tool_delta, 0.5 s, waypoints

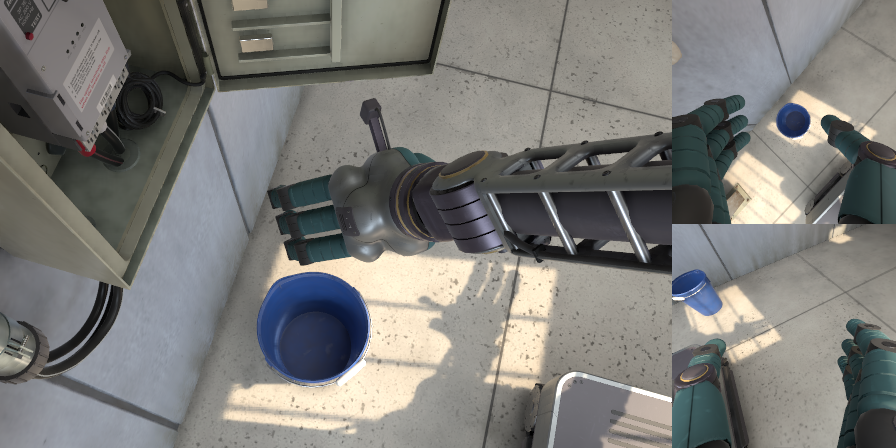R 949 1321 469, -65 58 49, 67 13 73, 202, tips 0 -119 232, 37 116 235, 0 116 235, -37 116 235. L 16 834 379, -36 85 39, 89 18 43, 129, tips 0 81 232, 37 -77 235, 0 -77 235, -37 -77 235. Camera 1822, 1 92 38, 100 -1 0

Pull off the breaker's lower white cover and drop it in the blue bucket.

R500500500 L577383385542521453501t500500500i500500500m500500500r500500500
